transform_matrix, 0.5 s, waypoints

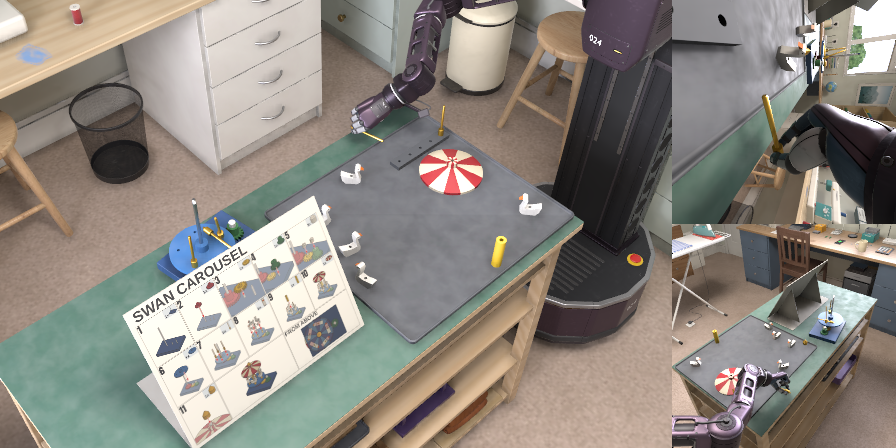R 605 -342 840, 9 -64 -77, 99 14 0, 3, tips 13 28 104, 13 49 106, 6 38 53, -8 34 48, -18 34 44. Base. Camera 1706 768 2197, -46 -49 -74, -73 68 0
matrix: -0.111 0.990 0.091 0.605 0.757 0.144 -0.637 -0.342 -0.643 -0.002 -0.765 0.840; gripper: 0.003; thumb: 0.013 0.028 0.104; index: 0.013 0.049 0.106; middle: 0.006 0.038 0.053; ring: -0.008 0.034 0.048; little: -0.018 0.034 0.044
base: 0.000 0.000 0.000

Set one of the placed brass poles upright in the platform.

matrix: -0.090 0.995 0.040 0.612 0.904 0.098 -0.417 -0.322 -0.419 -0.002 -0.908 0.885; gripper: 0.000; thumb: 0.014 0.039 0.102; index: 0.015 0.038 0.102; middle: 0.006 0.038 0.052; little: -0.018 0.035 0.042
